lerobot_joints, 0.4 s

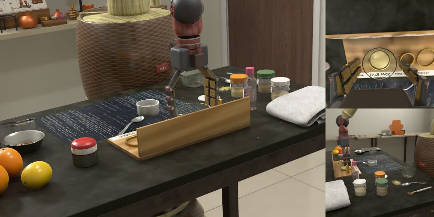R joints 26 50 11 80 0 38 -17, 648 -296 59, 1 0 -100, -16 -99 0, 118. Torso joints 254. Camera 1656 -1291 540, -71 63 -32, 68 73 -6
{"j1.pos": 25.7, "j2.pos": 50.0, "j3.pos": 11.5, "j4.pos": 80.1, "j5.pos": 0.3, "j6.pos": 37.8, "j7.pos": -17.1, "grip.pos": 89, "t1.pos": 254.0}

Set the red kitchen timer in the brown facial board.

{"j1.pos": 28.9, "j2.pos": 46.6, "j3.pos": 10.4, "j4.pos": 80.5, "j5.pos": 0.9, "j6.pos": 40.8, "j7.pos": -20.7, "grip.pos": 64, "t1.pos": 254.1}
